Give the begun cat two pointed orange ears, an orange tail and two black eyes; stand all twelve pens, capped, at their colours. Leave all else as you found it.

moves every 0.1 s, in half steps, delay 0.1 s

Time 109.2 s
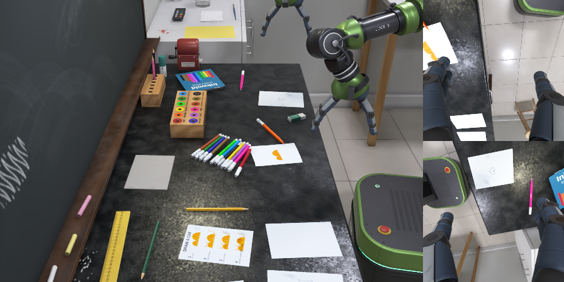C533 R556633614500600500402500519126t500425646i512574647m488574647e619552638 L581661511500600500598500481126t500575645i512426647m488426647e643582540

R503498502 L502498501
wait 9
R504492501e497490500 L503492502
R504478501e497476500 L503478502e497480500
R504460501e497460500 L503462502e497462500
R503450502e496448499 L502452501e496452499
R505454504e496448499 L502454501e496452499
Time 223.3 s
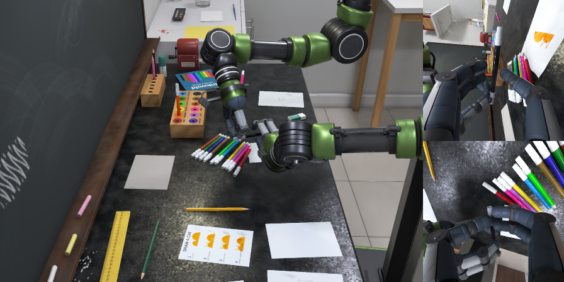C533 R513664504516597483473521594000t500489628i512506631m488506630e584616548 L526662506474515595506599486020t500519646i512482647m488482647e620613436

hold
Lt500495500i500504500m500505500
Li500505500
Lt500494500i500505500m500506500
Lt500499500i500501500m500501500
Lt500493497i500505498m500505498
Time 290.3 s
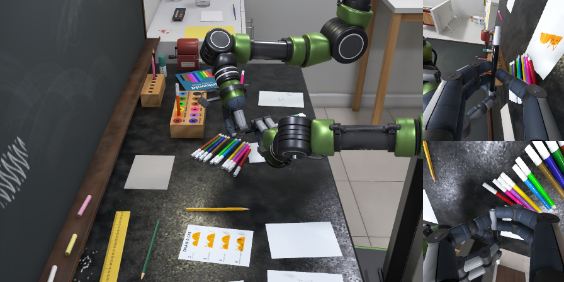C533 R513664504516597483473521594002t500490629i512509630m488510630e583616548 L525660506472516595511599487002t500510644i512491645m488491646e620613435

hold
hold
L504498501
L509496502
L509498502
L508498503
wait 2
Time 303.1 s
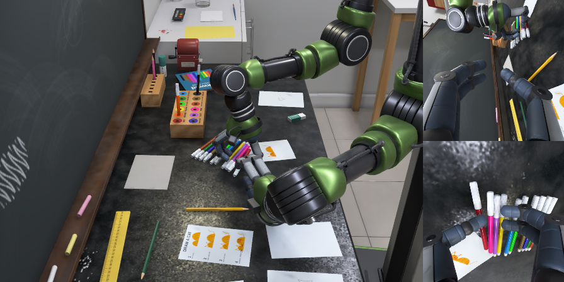C533 R510684506478597509409476535019t500482629i512518631m488518630e584616544 L513648444467515593512599489021t500520646i512481647m488482646e595618450

R488504469
R485502457t500497502
R488502459t500496502
R491500471t500495502
R497494483498500499500t500495502
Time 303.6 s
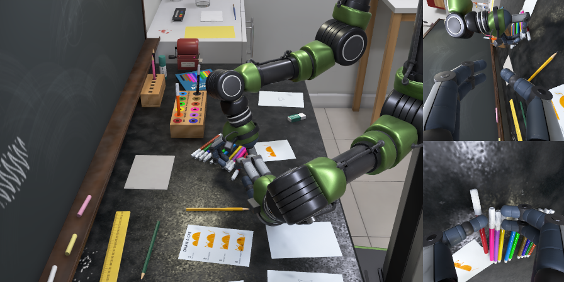C533 R507684500478597509409476535018t500483628i512518631m488518630e579615540 L513648444467515593512599489021t500520646i512481647m488482646e595618450

R502486491498500496500t500495503
R504488491495500489500
R505492486493500482500t500500501
R507500480489500475500t500502499
R505502476487500471500
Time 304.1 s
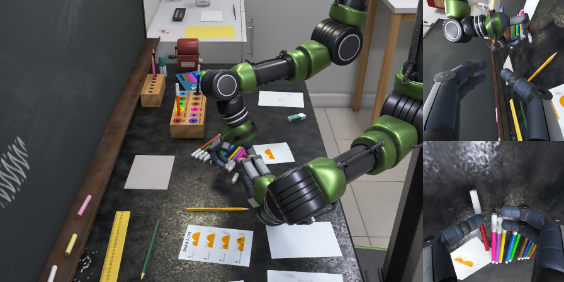C533 R507683496484598507408482535023t500478631i512518631m488518630e576613538 L513648444467515593512599489021t500520646i512481647m488482646e595618450

R507504478489500472500t500502499
R506502482491500476500
R507502488494500481500
R506500492495500486500
hold
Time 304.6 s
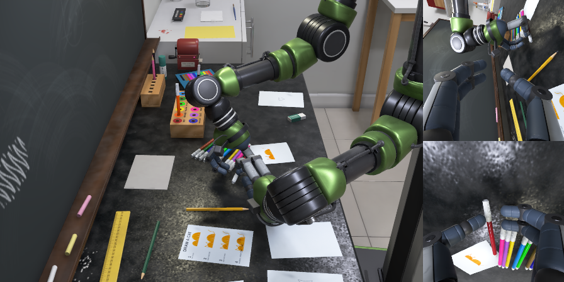C533 R508683491503600499407503536021t500480630i512518631m488518630e566609535 L513648444467515593512599489021t500520646i512481647m488482646e595618450

hold
hold
R504504501498498499500
R508508499498496496500
R510516500496494495500
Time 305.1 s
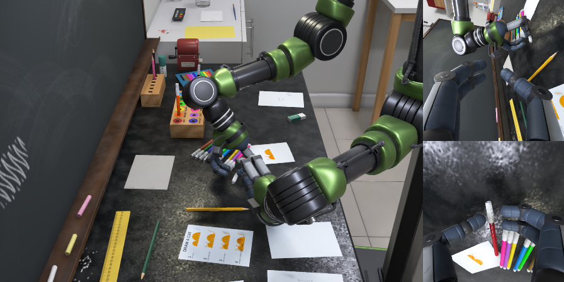C533 R509684491507600498407507535021t500481630i512518631m488518630e564608534 L513648444467515593512599489021t500520646i512481647m488482646e595618450

R507522500
R504520501
R502512501
hold
R504506501i500501501
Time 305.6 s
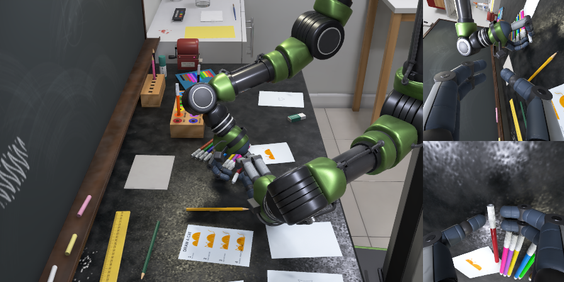C533 R510687491509600497406509533020t500481630i512517630m488518630e563607534 L513648444467515593512599489021t500520646i512481647m488482646e595618450

Rm500501502
hold
Ri500501502
Rt500505500i500497502m500497502
Ri500496501m500496501
Rt500505500
Rt500505500i500496501m500496501
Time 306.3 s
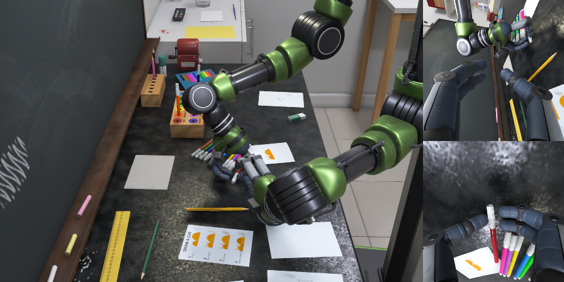C533 R510687491508600497406509533013t500484630i512515630m488515630e563607534 L513648444467515593512599489021t500520646i512481647m488482646e595618450

Rt500505500i500496501m500496501
Rt500505500i500496501m500496501
Rt500503500i500496501m500496501
Rt500501499i500500499m500501500
Rt500503498i500499499m500499499
hold
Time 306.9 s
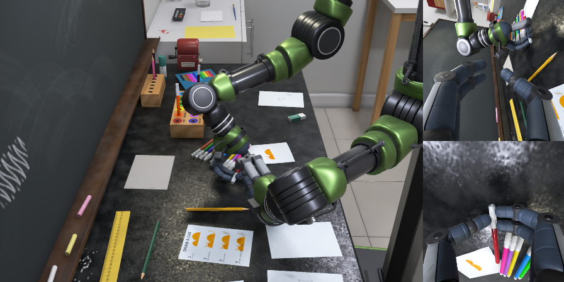C533 R510687490509600496406509533005t500488630i512510630m488511630e563607533 L513648444467515593512599489021t500520646i512481647m488482646e595618450

Ri500498500
hold
hold
R503494502499502502500
R505480504495504506500
R505454504491510516500
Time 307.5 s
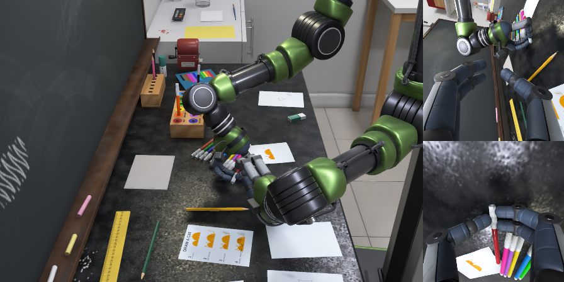C533 R510687490508600496406509533005t500489629i512511630m488511630e563607534 L513648444467515593512599489021t500520646i512481647m488482646e595618450

R504430505487516525500i500498499m500498499
R503408510480522535500
R499398519473528540500m500497499
R490406535464532543500
R479420549456534542500
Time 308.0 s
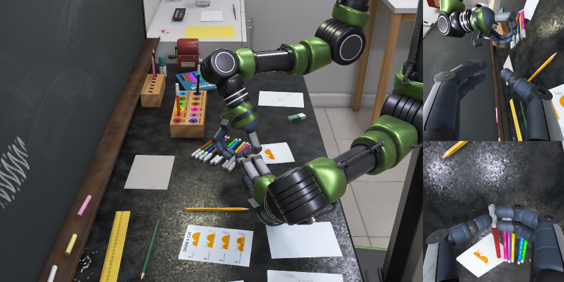C533 R509670492484597483412494547004t500490629i512510630m488511630e580615542 L513648444467515593512599489021t500520646i512481647m488482646e595618450

R468436564454536543500
R462444572454536543500
R459450576456538542500
R458450578458540544500i500497498
R456446580460542545500
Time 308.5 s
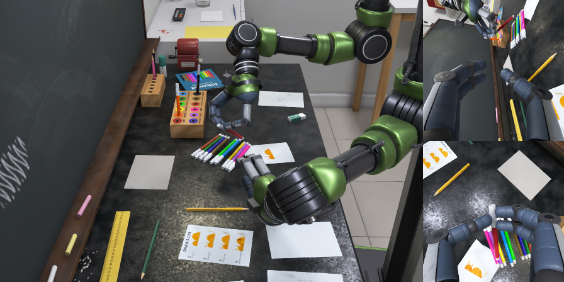C533 R501656506448577462431489572003t500490629i512510630m488510630e601619552 L513648444467515593512599489021t500520646i512481647m488482646e595618450

R454444583464544546500
R450442585468546546500
R449442587470548548500
R445438589475550548500
R444436590477550548500
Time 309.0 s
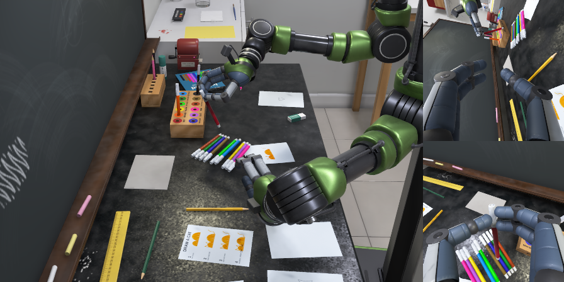C533 R488642524415542469463493593003t500490629i512510630m488510630e615618552 L513648444467515593512599489021t500520646i512481647m488482646e595618450

R441434593482552549500
R440442592486554547500
R443478575490558537500
R448520551494560525500
R459554525498554513500
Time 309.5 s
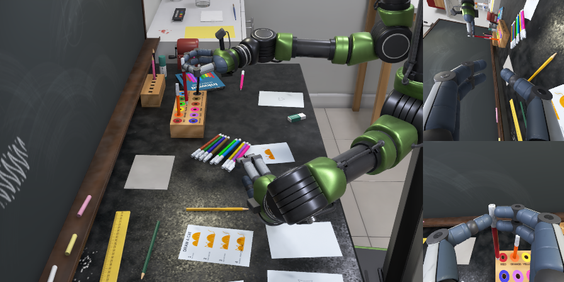C533 R475631544401509505505499600003t500490629i512510630m488510630e617618551 L513648444467515593512599489021t500520646i512481647m488482646e595618450

R471568509500546507500
R481560499500534503500
R490546497501522498500
R497526498501512498500
hold
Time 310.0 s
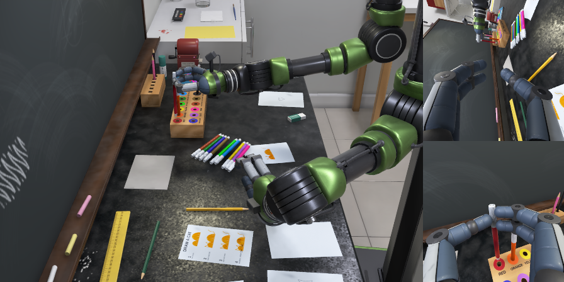C533 R469643547406505533533500594003t500490629i512510630m488510630e611618554 L513648444467515593513599489021t500520646i512481647m488482646e595618450

hold
hold
hold
R504502501
R507506500
R507508500
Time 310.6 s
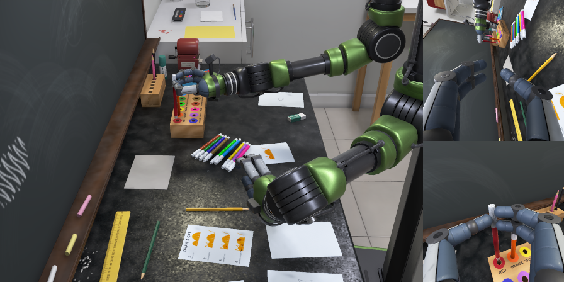C533 R469644547406505534534500594003t500490629i512510630m488510630e610618554 L513648444467515593512599489021t500520646i512481647m488482646e595618450

R506506499
R503506500
R503506500
R503506500
R503506500
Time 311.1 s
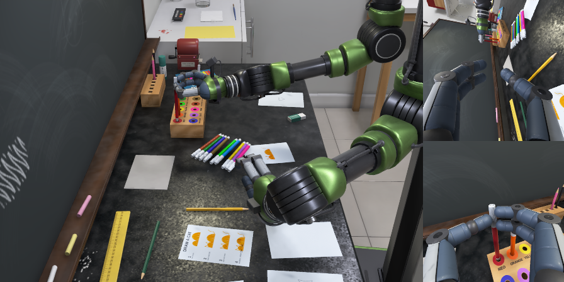C533 R470646547406505534534500594003t500490629i512510630m488510630e610618554 L513648444467515593512599489021t500520646i512481647m488482646e595618450

hold
hold
hold
R506500505496500502500
R510500510495500504500
R513502512491500508500
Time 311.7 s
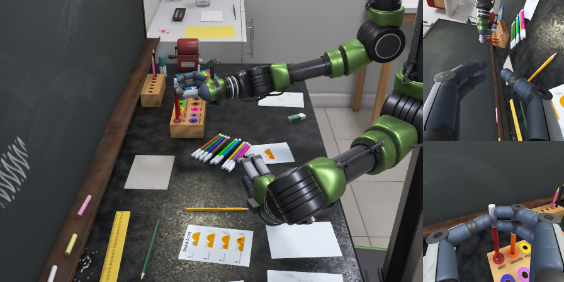C533 R470647547406505534534500594003t500490629i512510630m488510630e610618554 L513648444467515593512599489021t500520646i512481647m488482646e595618450

R513500512490500510500
R516500512488500513500t500501500i500498499m500497498
R515500513488500513500
R515502513489500515500
R515502513491500513500
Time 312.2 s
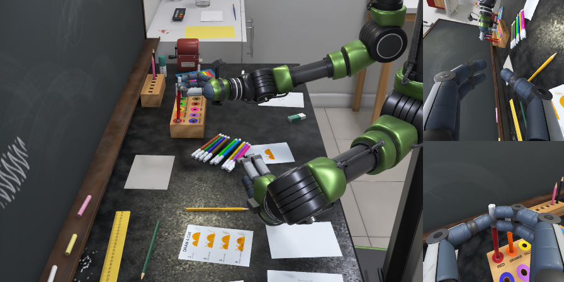C533 R473647549406501534534511594003t500489629i512510630m488510630e612618553 L513648444467515593512599489021t500520646i512481647m488482646e595618450

R515504511490500510500
R511502508491500508500
R505502504
R500500500498502503500
R495500496
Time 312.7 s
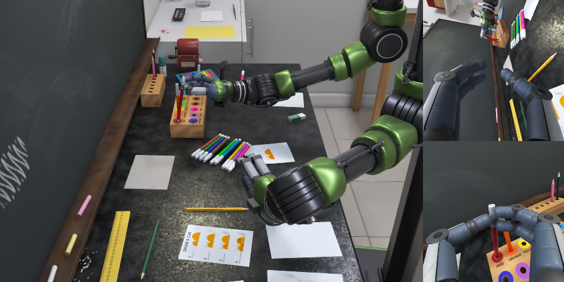C533 R475648551406496534532519593003t500489629i512510630m488510629e612618553 L513648444467515593512599489021t500520646i512481647m488482646e595618450

R496502495
R498506496
R501506498
R502506501
R502506501
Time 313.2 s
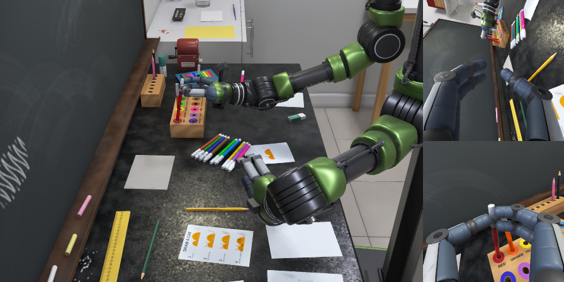C533 R474649551406496535533520592003t500489629i512509629m488510630e610618553 L513648444467515593512599489021t500520646i512481647m488482646e595618450

hold
hold
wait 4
R504498498
hold
hold
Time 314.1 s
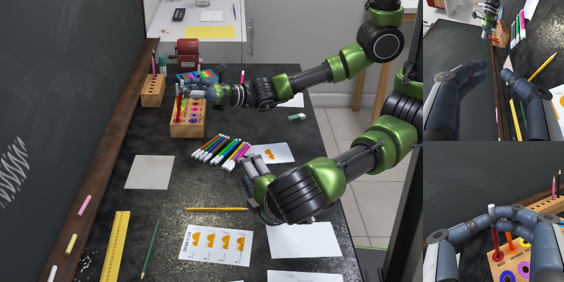C533 R474650551406496535533520592003t500489629i512509629m488510630e610618553 L513648444467515593512599489021t500520646i512481647m488482646e595618450

Rt500503499i500499500
hold
hold
R498498499502498497500
R496498495505498494500
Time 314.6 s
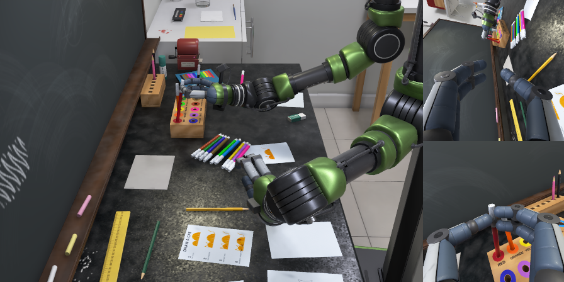C533 R474650551406496535533519592003t500490629i512509630m488510630e610618553 L513648444467515593512599489021t500520646i512481647m488482646e595618450

R495498494507500490500
R493500492508500489500
R493498492510500490500
R493500492510500490500
R493500492508500489500
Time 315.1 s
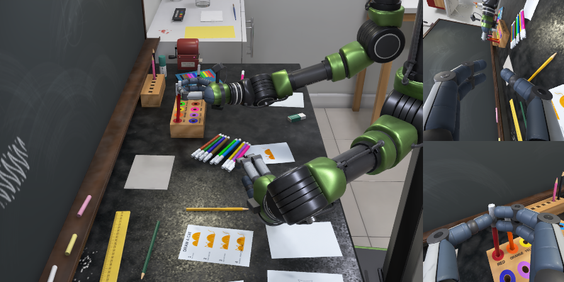C533 R472650549406500534534511593003t500490629i512510630m488510630e610618553 L513648444467515593512599489021t500520646i512481647m488482646e595618450

R493500492508500489500
R493502492508500489500
R493502492508500489500
R493510492507500490500
R495520494506500492500
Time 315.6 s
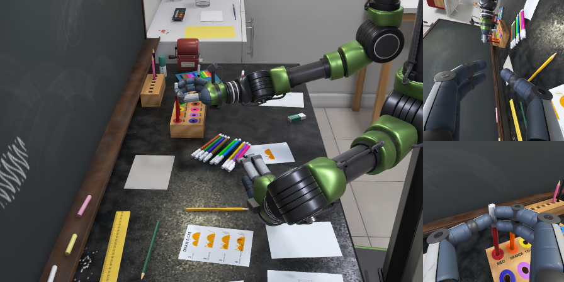C533 R470651547406506534534502594003t500490629i512510630m488510630e609618553 L513648444467515593512599489021t500520646i512481647m488482646e595618450

R496522495
R500516497502500497500
hold
hold
R502500501
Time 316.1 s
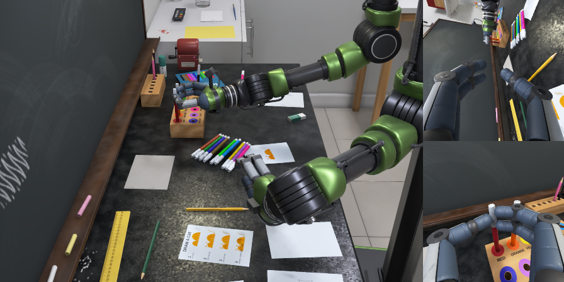C533 R469655547407508535535498594003t500490629i512510630m488510630e607619553 L513648444467515593512599489021t500520646i512481647m488482646e595618450

hold
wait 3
Rt500501500i500499500m500499500
Rt500499500i500501500m500501500
Rt500498500i500502500m500502500
Rt500496500i500504500m500504500
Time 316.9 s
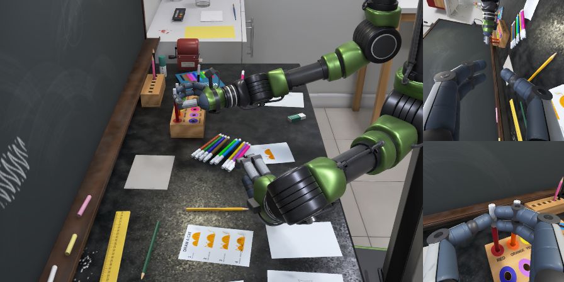C533 R469655547407508535535498594004t500489630i512510630m488510630e607619553 L513648444467515593512599489021t500520646i512481647m488482646e595618450

Rt500495500i500505500m500505500
Rt500493500i500506500m500506500
Ri500505500
hold
Rm500501501
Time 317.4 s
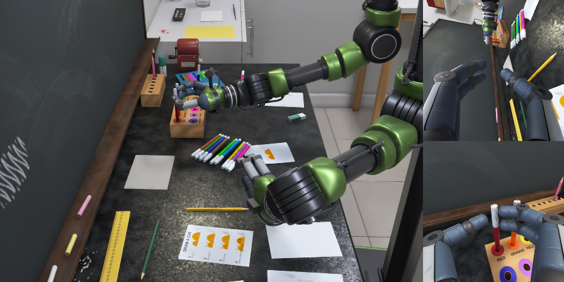C533 R469655547407509535535498594017t500482630i512516630m488517630e607619553 L513648444467515593512599489021t500520646i512481647m488482646e595618450

hold
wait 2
R503482500
R502460501
R504434505502496504500
R506414512502490507500
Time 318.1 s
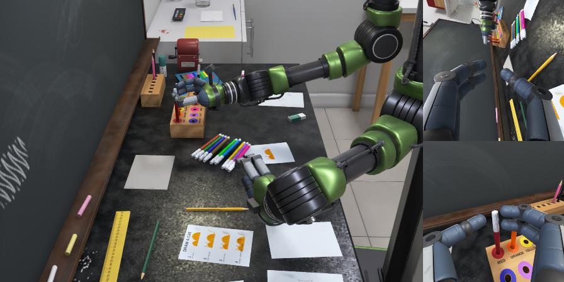C533 R469651547406508534534498594020t500481630i512518630m488518631e608619553 L513648444467515593512599489021t500520646i512481647m488482646e595618450

R513402519507476508500
R520398527512464507500
R531420522518456496500
R536446509523456485500
R539478494527460473500
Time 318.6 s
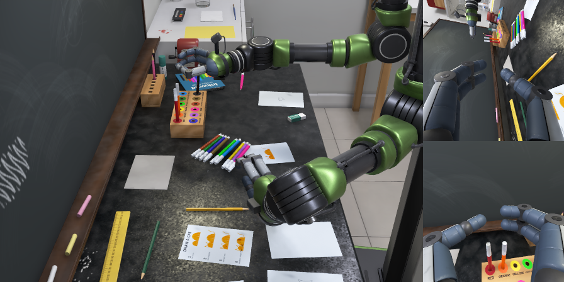C533 R473631550401504513512492599020t500481630i512518630m488518631e615618552 L513648444467515593512599489021t500520646i512481647m488482646e595618450

R540500482528464466500
R542518474528468461500
R541530468528470459500
R540540462528472456500
R540548460528474456500
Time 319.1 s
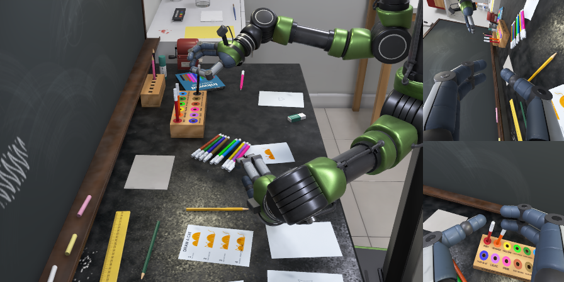C533 R481633545405531490481472594020t500481630i512518630m488518631e616618550 L513648444467515593512599489021t500520646i512481647m488482646e595618450

R540554455528476456500
R539558454529478454500
R538562451529478454500
R538564451530478455500
R537566450530478455500
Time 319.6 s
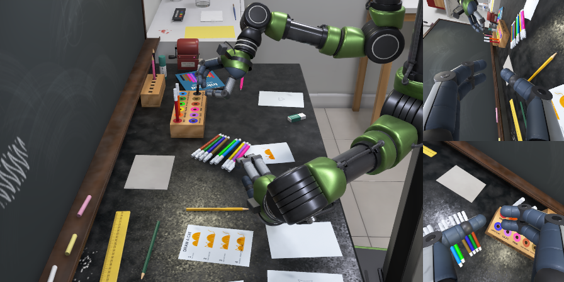C533 R490647534424564485454464581020t500481630i512518630m488518631e610618552 L513648444467515593512599489021t500520646i512481647m488482646e595618450

R537568450530480455500
R534568450533480455500
R534568450533480455500
R531568451535480456500
R531568451534482458500
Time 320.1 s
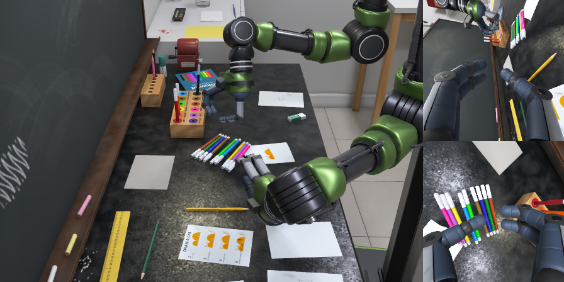C533 R498663524452588495430466563020t500481630i512518630m488518631e599619552 L513648444467515593512599489021t500520646i512481647m488482646e595618450

R528564456531484461500
R524560463528486466500
R516554475519488474500
R511546485511492481500
R505532496
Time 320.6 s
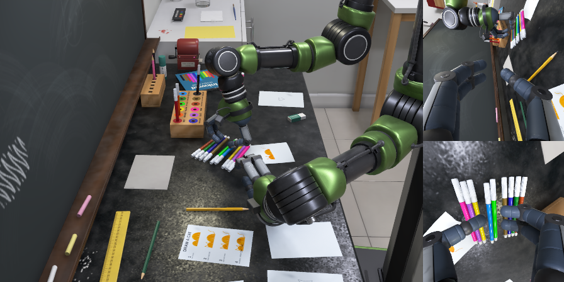C533 R504677516476597511416474548020t500481630i512518630m488518631e585616546 L513648444467515593512599489021t500520646i512481647m488482646e595618450

R503516500501498496500
hold
hold
R502508501
R501518498
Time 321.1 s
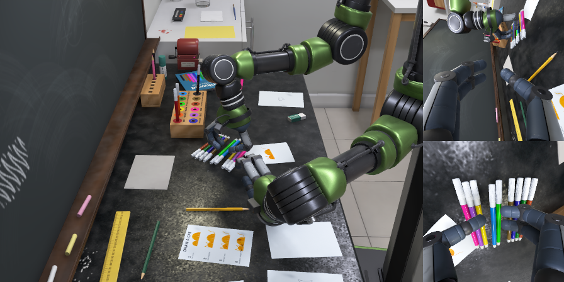C533 R504681515479597511414476546020t500481630i512518630m488518631e582616545 L513648444467515593512599489021t500520646i512481647m488482646e595618450

R501522498
R500516497
R499508494
R495504489
R488502476
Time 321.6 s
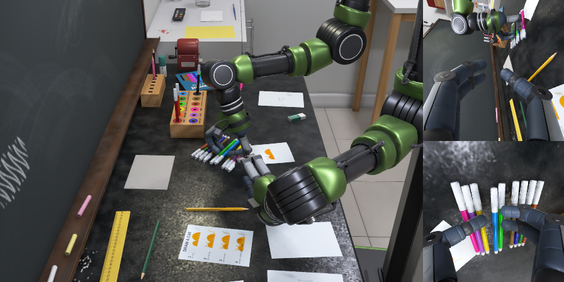C533 R504684514479597511414477546018t500482628i512518630m488518631e581616545 L513648444467515593512599489021t500520646i512481647m488482646e595618450

R482502464
R478502456t500497502
R479502457
R485502467t500496503
R491500478
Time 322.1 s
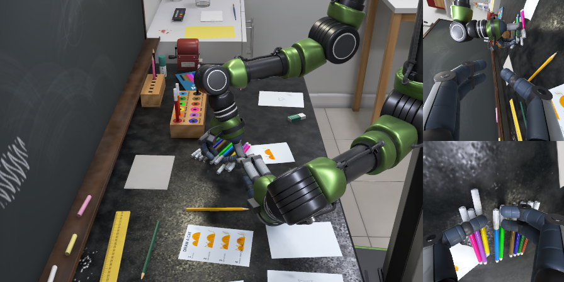C533 R499684507480597511414477546018t500483628i512518630m488518631e575613541 L513648444467515593512599489021t500520646i512481647m488482646e595618450

R497492488t500495503
R499486494497500498500
R503488492494500491500
R502492487490500483500t500499500
R504500481488500476500t500502499
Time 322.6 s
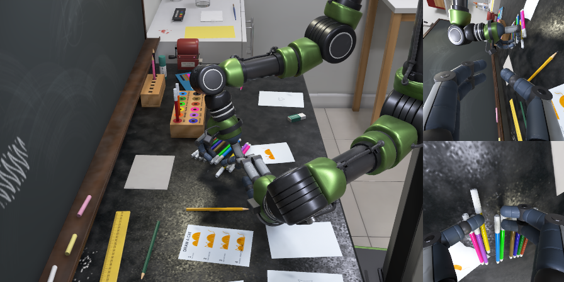C533 R498682503483598509414480547022t500478631i512518630m488518631e572612540 L513648444467515593512599489021t500520646i512481647m488482646e595618450

R503502475484500471500
R505502476484500471500t500502499
R504502481486500475500
R504502488490500483500
R504500491493500490500
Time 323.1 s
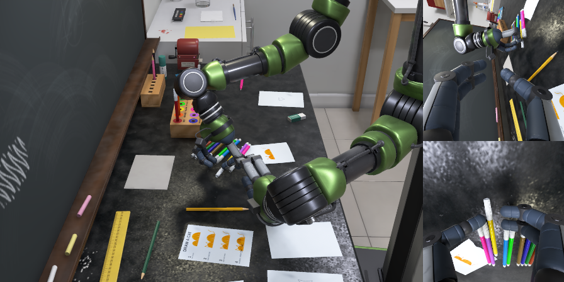C533 R499683498503600499412503547020t500480630i512518630m488518631e562607537 L513648444467515593512599489021t500520646i512481647m488482646e595618450

R504500495496500495500
hold
R502498501
hold
hold
R504504501498498499500
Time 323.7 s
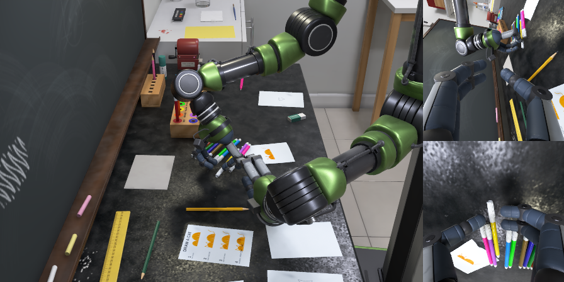C533 R500683497506600497412507547020t500480630i512518630m488518631e559606536 L513648444467515593512599489021t500520646i512481647m488482646e595618450

R507510500498496496500
R507518500498494496500
R504522501498496496500
R504520501
R502512501
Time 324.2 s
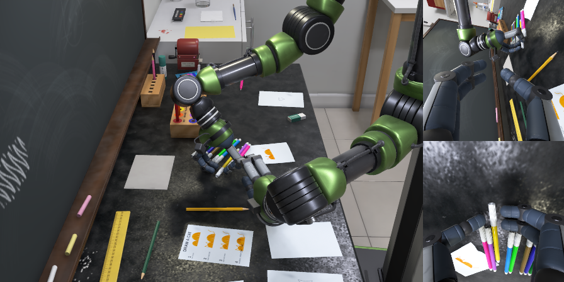C533 R501687497509600496411510545020t500480630i512518630m488518631e557604536 L513648444467515593512599489021t500520646i512481647m488482646e595618450

hold
Ri500501501m500502501
Ri500501502
Ri500502502
Rm500503502
Rt500505500i500498502m500498502
Ri500497502m500497502
Rt500505500i500496501m500496501
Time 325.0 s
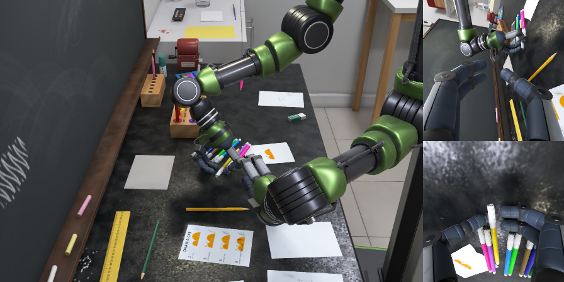C533 R500687497509600496411510545018t500481630i512517629m488516629e556604536 L513648444467515593512599489021t500520646i512481647m488482646e595618450

Rt500505500i500496501m500496501
Rt500505500i500496501m500496501
Rt500505500i500496501m500496501
Rt500505500i500496501m500496501
Rt500501499i500500499m500499500
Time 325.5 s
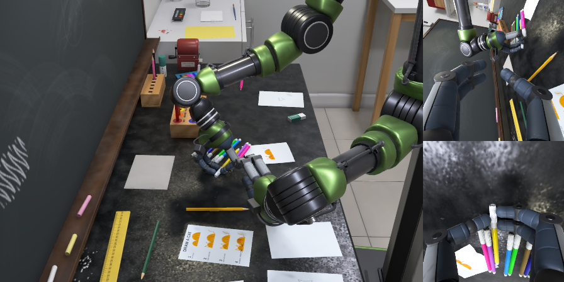C533 R500687497509600495411510545006t500488630i512511630m488511630e556604535 L513648444467515593512599489021t500520646i512481647m488482646e595618450

Rt500503498i500499499m500499499
Rt500503497
Rt500504498i500498499m500498499
hold
Ri500498500
